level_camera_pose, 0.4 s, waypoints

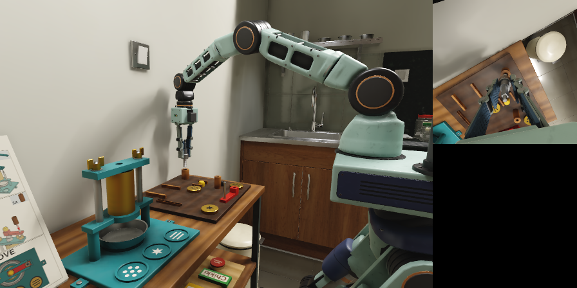R -127 215 1048, -1 100 0, 63 0 78, 28. Base. Camera 339, 0 17 99, 100 -1 0
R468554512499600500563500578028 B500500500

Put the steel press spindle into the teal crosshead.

R467540503500600500558500581000
